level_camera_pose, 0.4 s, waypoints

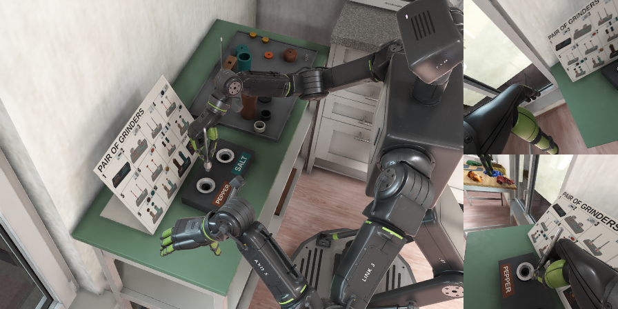R -74 1165 917, 14 93 -35, -92 -1 -38, 0, tips 15 39 124, 16 56 125, 7 45 62, -10 42 56, -22 42 51. L -91 1060 566, 0 100 0, 97 0 -24, 96, tips 15 12 123, 21 -106 124, 4 -106 125, -13 -107 122, -28 -104 102. Base. Camera 2085, 0 78 62, 100 0 0
R482791479514593465408499462000t500500500i500500500m500500500r500500500l500500500 L477765392500600500597500476096t500500500i500500500m500500500r500500500l500500500 B500500500

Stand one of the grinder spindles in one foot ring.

R480795470515593466409499459001t500508498i501493498
